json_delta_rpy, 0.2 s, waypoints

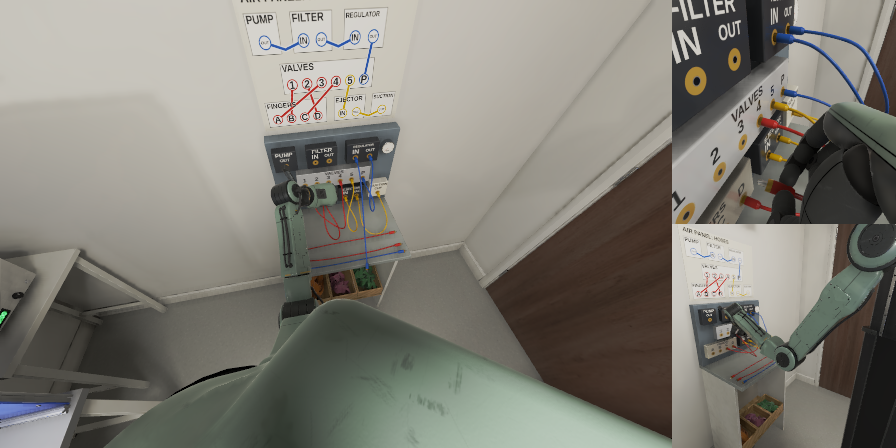R 382 -632 970, 34 -42 -84, -77 -63 0, 0, tips 22 42 128, 25 66 130, 8 54 76, -13 52 68. Base. Head -65 52. Camera 62 -69 1625, 26 -56 -79, -91 -42 0

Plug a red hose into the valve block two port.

{"arm": {"position": {"x": 14.6, "y": -17.5, "z": -6.0}, "rotation": {"roll": 1.3, "pitch": 0.7, "yaw": -5.5}, "thumb": {"thumb_x": 3.7, "thumb_y": 14.1, "thumb_z": -7.0}, "index": {"index_x": 2.9, "index_y": -13.3, "index_z": -7.5}, "middle": {"middle_x": 0.0, "middle_y": 0.1, "middle_z": 0.0}, "ring": {"ring_x": 0.0, "ring_y": 0.1, "ring_z": 0.0}}, "head": {"pan": 0.1, "tilt": 0.0}}
